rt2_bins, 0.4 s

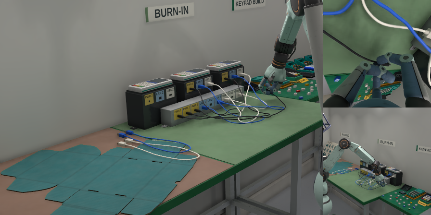R 448 -329 829, 32 -8 -94, 92 -21 33, 15, tips 0 28 101, 8 3 130, -9 3 130. Base. Camera -580 1333 1338, 69 -67 -27, -70 -71 -6

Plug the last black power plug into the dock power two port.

0 125 181 168 129 127 132 255 128 128 128 128 128 128 128 128 128 128 128 128
